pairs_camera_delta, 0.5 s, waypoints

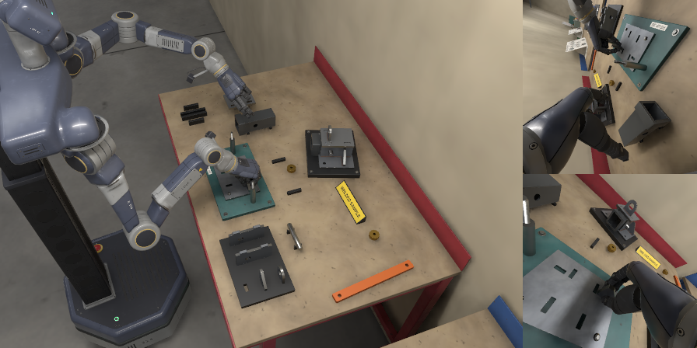R -47 28 1497, 2 64 77, 94 -26 20, 3, tips 15 38 125, 24 56 126, 6 56 125, -10 43 56, -22 42 51. L -60 -252 1615, 53 40 75, -33 -72 62, 96, tips 16 12 123, 24 -106 124, 6 -107 125, -10 -40 66, -21 -39 60. Base. Camera 1197, 0 -65 -76

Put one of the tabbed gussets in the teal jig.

R: position x=+0 y=+0 z=+0 grip=+10 thumb thumb_x=+0 thumb_y=-6 thumb_z=+0 index index_x=+0 index_y=+6 index_z=+0 middle middle_x=+0 middle_y=+5 middle_z=+0 ring ring_x=+0 ring_y=+0 ring_z=+0 little little_x=+0 little_y=+0 little_z=+0 | L: position x=+0 y=+0 z=+0 rotation rx=-0.1 ry=-0.1 rz=-0.1 thumb thumb_x=+0 thumb_y=+0 thumb_z=+0 index index_x=-1 index_y=+0 index_z=+1 middle middle_x=+0 middle_y=+1 middle_z=+0 ring ring_x=+0 ring_y=+0 ring_z=+0 little little_x=+0 little_y=+0 little_z=+0 | base forward=+1 left=+1 turn_left=+0.0
